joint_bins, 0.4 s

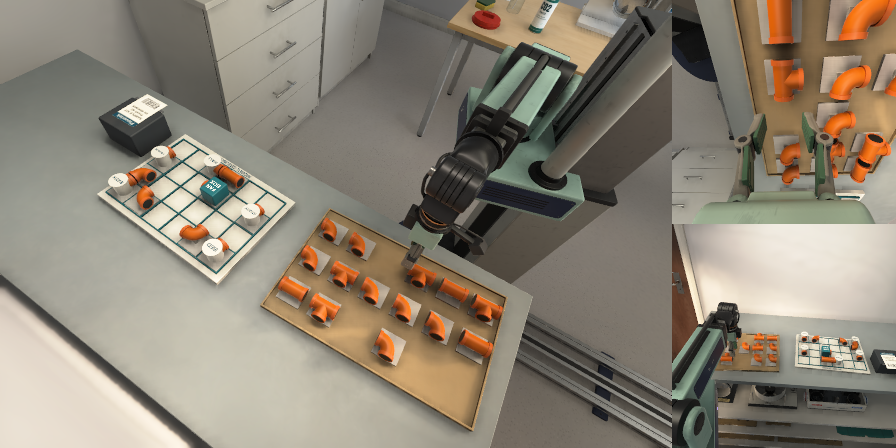R joints -68 94 8 9 -1 -95 -98, 229 440 90, 1 -1 -100, 25 97 0, 46. Torso joints 610. Base. Camera 361 837 711, 6 -56 -83, -96 -25 10

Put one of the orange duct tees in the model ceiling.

126 123 127 127 128 133 130 123 128 128 128 128
